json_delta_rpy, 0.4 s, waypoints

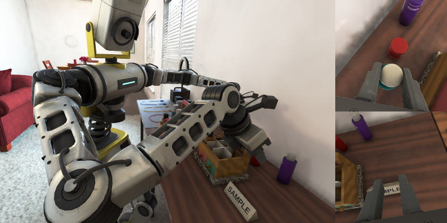R 549 -52 236, 52 42 -75, 62 -79 -1, 23. L 563 335 161, 49 -29 -82, -50 -87 1, 29. Base. Camera 459 -486 473, -34 88 -33, 92 38 5

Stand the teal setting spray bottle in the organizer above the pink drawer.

{"right": {"position": {"x": -0.3, "y": -0.2, "z": 0.3}}, "left": {"position": {"x": -13.1, "y": -10.9, "z": 92.8}, "rotation": {"roll": -0.3, "pitch": -0.3, "yaw": 9.5}, "grip": 0.21}, "base": {"forward": -0.1, "left": 0.0, "turn_left": 0.0}}
